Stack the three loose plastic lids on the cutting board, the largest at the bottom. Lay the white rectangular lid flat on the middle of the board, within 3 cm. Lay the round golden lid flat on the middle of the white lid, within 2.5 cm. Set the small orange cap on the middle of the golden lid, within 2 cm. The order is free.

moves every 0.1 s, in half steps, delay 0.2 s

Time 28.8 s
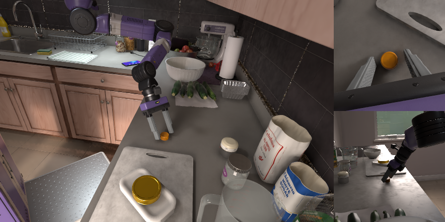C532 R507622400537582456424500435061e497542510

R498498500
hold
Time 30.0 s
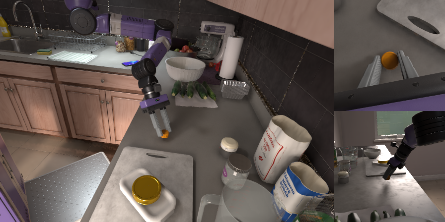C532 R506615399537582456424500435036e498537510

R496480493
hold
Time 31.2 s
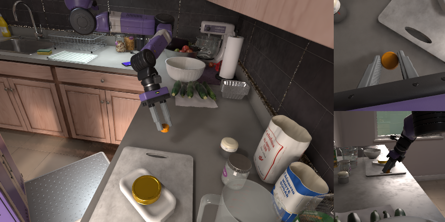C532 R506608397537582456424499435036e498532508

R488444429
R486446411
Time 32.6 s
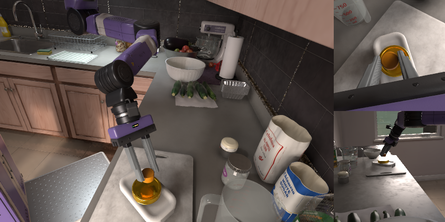C532 R494603332537582456424500435036e481534445

R499516502
R499506502
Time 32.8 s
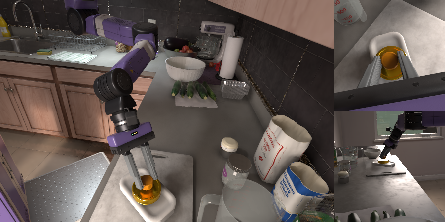C532 R494607331537581456424500435036e481537444

hold
hold
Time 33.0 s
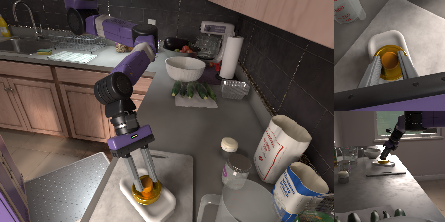C532 R494608331537581456424500435036e481537444

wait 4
R501498504
hold
R499498502
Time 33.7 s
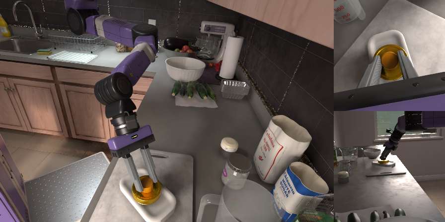C532 R494608331537581456424500435036e481537444

hold
R498498500500500500517
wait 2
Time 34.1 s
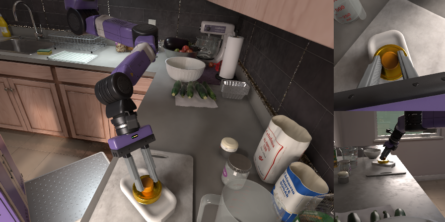C532 R495608331538581456424500435036e481537445

hold
hold
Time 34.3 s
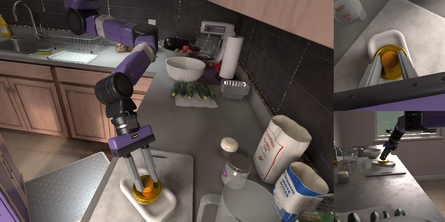C532 R495608331537582456424500435050e481537444

hold
R497490503
R494480508
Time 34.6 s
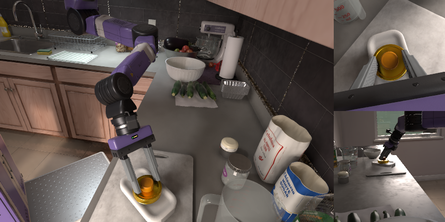C532 R495608331537582456424500435053e481537444

R489460513
R482438519
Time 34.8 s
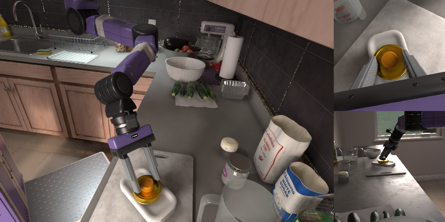C532 R494606332537581456424500435053e481536445

R477420522
R476412527e508438516
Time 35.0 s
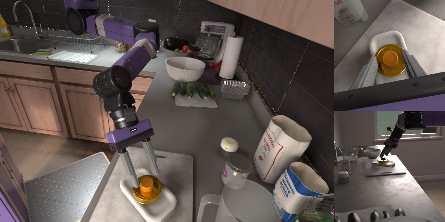C532 R492600334537581455424500435053e483533447

R479422524e506444515
R484442518e505468511
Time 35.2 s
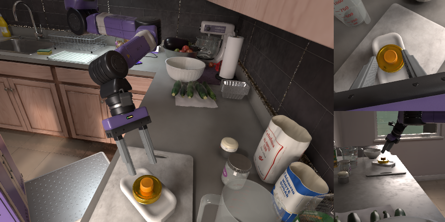C532 R490591336538581455424500435053e484526449

R492466510e501482504
R495486503e500494502
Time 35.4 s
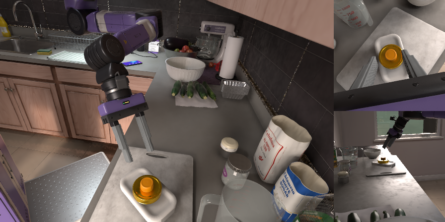C532 R488584338538581456424500435053e485522451

hold
hold
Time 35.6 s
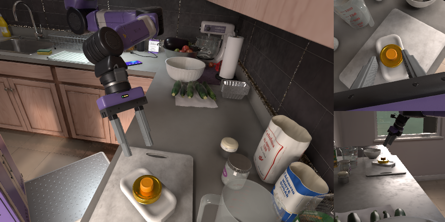C532 R488583339537581456424500435053e485521451

hold
hold
